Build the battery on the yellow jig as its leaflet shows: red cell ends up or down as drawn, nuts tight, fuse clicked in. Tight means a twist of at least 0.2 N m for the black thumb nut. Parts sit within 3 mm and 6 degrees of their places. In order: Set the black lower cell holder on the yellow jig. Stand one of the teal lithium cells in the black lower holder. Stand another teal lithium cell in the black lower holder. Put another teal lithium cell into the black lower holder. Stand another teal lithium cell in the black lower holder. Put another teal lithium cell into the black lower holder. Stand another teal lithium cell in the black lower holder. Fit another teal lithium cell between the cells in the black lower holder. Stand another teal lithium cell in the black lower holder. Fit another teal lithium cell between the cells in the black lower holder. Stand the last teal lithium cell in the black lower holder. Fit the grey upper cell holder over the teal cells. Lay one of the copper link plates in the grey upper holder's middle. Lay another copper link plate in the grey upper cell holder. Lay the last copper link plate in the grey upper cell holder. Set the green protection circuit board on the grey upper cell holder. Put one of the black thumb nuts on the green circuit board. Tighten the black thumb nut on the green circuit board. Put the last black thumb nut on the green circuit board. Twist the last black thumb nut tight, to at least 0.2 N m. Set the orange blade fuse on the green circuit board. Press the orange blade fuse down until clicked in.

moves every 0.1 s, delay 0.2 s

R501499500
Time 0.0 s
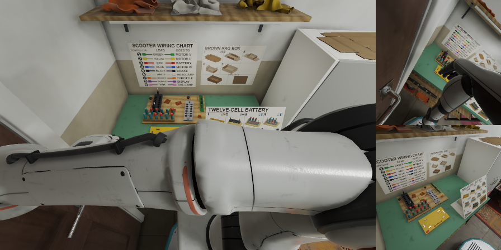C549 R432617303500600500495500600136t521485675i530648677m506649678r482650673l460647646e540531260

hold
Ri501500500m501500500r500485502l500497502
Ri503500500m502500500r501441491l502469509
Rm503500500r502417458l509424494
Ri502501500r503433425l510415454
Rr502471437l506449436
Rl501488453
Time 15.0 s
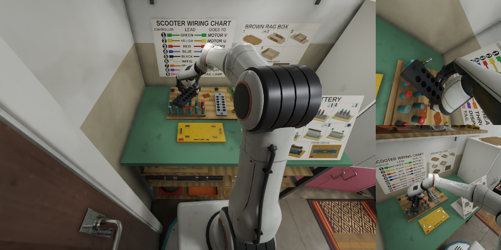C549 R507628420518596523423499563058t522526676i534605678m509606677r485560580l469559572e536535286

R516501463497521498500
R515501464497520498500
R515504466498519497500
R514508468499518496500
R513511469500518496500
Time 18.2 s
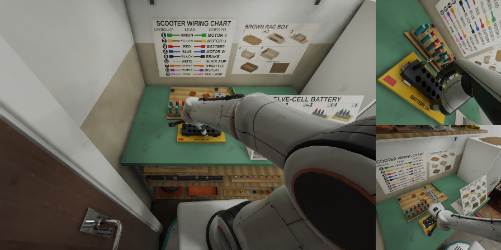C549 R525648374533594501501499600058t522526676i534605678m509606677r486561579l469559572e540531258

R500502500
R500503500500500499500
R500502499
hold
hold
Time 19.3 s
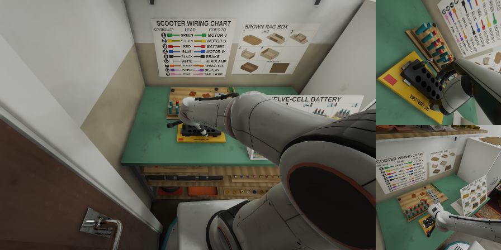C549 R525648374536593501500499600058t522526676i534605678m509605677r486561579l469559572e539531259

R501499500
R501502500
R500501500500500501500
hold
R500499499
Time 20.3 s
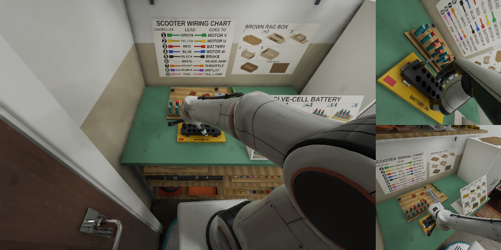C549 R525648374534594500501499600058t522526676i534605678m509606677r486561579l469559572e540531258

hold
R500499501
R499499501500501500500
R499499500
R499499499
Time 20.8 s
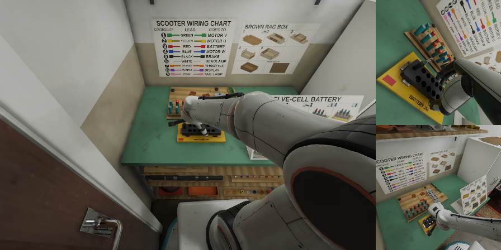C549 R525648374534594500501500600058t522526676i534605678m509605677r486561579l469559572e539531259

R499499498500499501500
R500499498
R501499498
R502499499500501500500
R502499499500502500500
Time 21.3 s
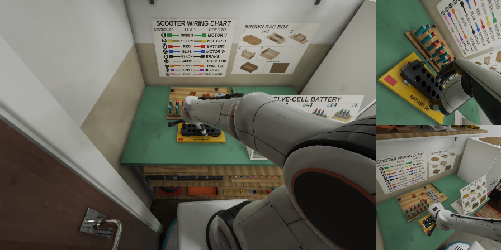C549 R524648374533594501500499600058t522526676i534605678m509605677r486561579l469559572e540531258

R502499500500501500500
R501499501500499500500
hold
R499499500
hold
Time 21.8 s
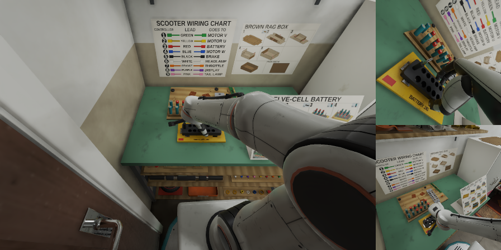C549 R525648374534594500500499600058t522526676i534605678m509605677r486561579l469559572e539531259

R500499499
R500501499
R500504499
R501504499
hold
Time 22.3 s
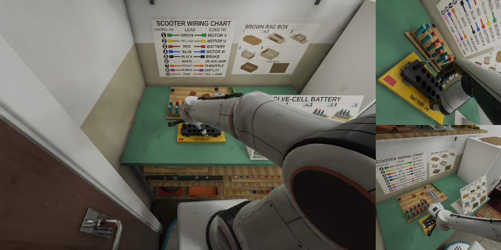C549 R525649374534594500500499600058t522526676i534605678m509605677r486561579l469559572e539531259

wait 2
Rt501517497i499491498m500493498
Rt499500500i500499500m500499500
Rt500499500i500501500m500501500
Rt500499500i500501500m500501500
Rt500499500i500502500m500502500
Rt500498500i500502500m500503500
Rt500494500i500506500m500507500r500500504l501498504
Rt500495500m500505500r500498505l500498504
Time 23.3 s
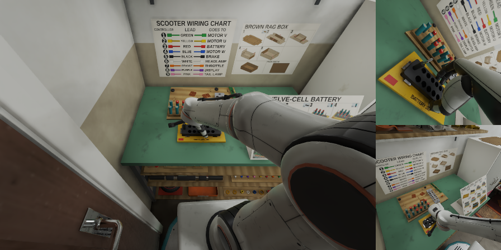C549 R525649374534594500500499600064t522523677i534608678m509609677r486561579l469559572e539531259

Rt500498500r500497510l501497508
Rl500499505
R500497500r500500505l500500504
R500492500r500500503l501500502
R500485500r500500503l501500502
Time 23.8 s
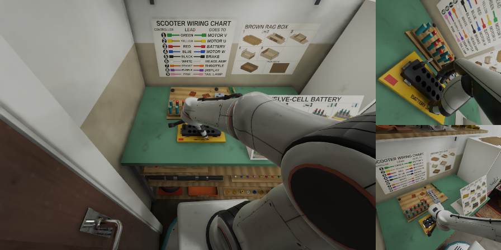C549 R525649374534594500500499600073t522519677i534613678m509614678r486558590l469556581e539531259

R501478499l501500502
R501477500r500499502l500500502
R500481500
R500489500l501499501
hold
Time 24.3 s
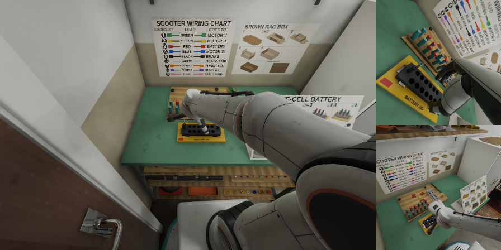C549 R525639374533594501500499600073t522519677i534613678m509614678r486557594l469556584e541531254

hold
R501500499
hold
R501498503500500501500t500506500i500494500m500495500
R501497510500500503500t500511500i500489500m500489500
R501495519500500506500t500512500i500488500m500489500
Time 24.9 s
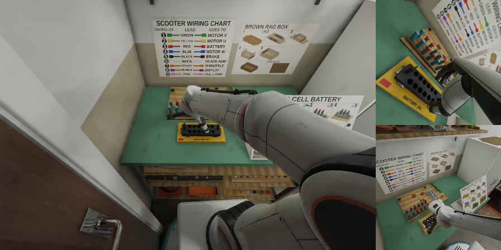C549 R525638375533594501500499600071t522520677i534612678m509612678r486557594l470555584e541531254

R501492529500500509500t500511500i500488500m500489500
R502489538500500512500t499510500i500488500m500489500
R503489541500500513500t499510500i500494500m500490500
R503492542500500513500t500503500i500496500m500495500
R503496540501500513500t500504500i500498500m500498500
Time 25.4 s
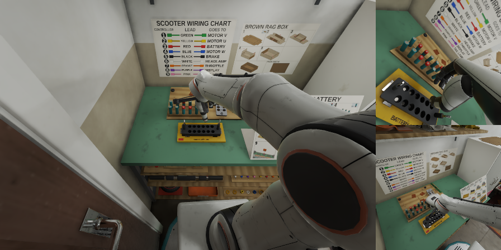C549 R525634391517599499500501600034t521538677i534593678m509593678r486557594l470555584e538531264

R502500531501501510500t501505498i499495499m500498499r500501499
R502502520502501507500t500502500i500499500m500499500
R501502511502500504500
hold
R501500499
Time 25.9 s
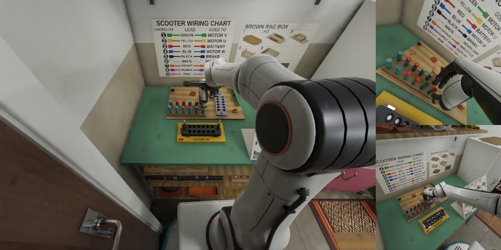C549 R525634406501600499501501600027t521542677i534590678m509591677r486557593l470555584e537533277

hold
hold
hold
hold
R499499499
hold
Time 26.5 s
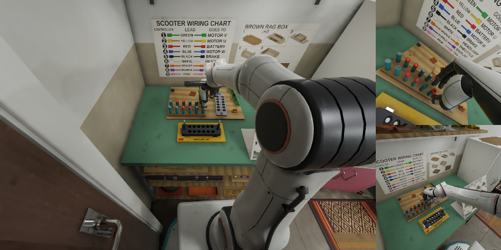C549 R525634406501600500501500600028t521542677i534591678m509591678r486557593l470555584e538533277

hold
hold
R501506499t500505500i500494500m500495500
R502512499m500490500
R501514499t500505500i500494500m500495500
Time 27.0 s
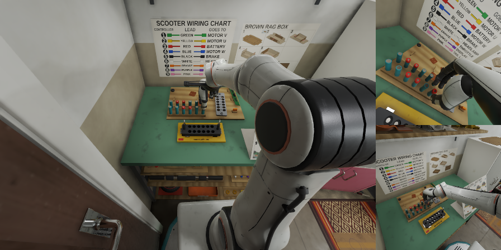C549 R524635406501600500501500600026t521543677i534589678m509590678r486557593l470555584e537533277

R501510499t500505500i500495500m500495500
R500506499t500505500m500498500
Rt500504499i499497499
Rt501511496i499494498m500495498r500500497l500501498
Rt501517494i498491497m499492496r500500496l501500496
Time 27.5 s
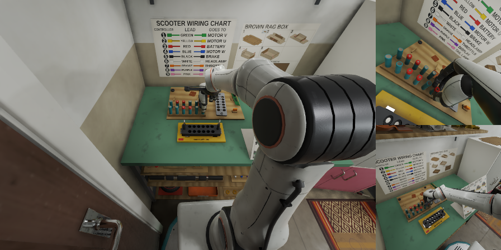C549 R525640406501600500501500600011t522550677i534582678m509582678r486557593l470555584e537533279

Rt501514495i499493497r500500496l501501496
R501498499i498493497r500500496l501501496
R501494499r500500496l501501497
R500487499t501516495i498491497m500491497r500501496l500501497
R498477496t501518494i498490497m500490496r500501496l500501497
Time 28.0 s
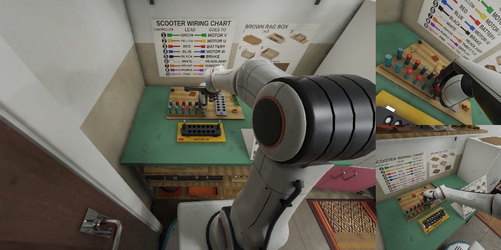C549 R525640406501600500501500600007t522552676i533581677m508581677r486557587l470557578e537533278

R495469491t501519494r500501496l500501497
R488469482t501518494m500491496r499501496l500501497
R481474471t500515495i499492497m500492496l500501497
R475481462t500513496m500493497r499502498
R472487458t500511497i499493498m500494498r500502498l500501499
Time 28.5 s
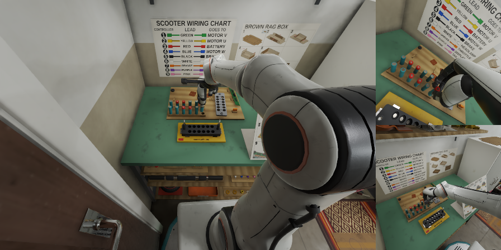C549 R519626398500600501501499600007t522552676i534580678m509580677r486559581l469559573e538531267

R472490459t500510497i498495498
R475492463r500501499
R483495473t499509498i499496499m500495498
R490499484498500500500t499508498m500496498
R495501493t499507498
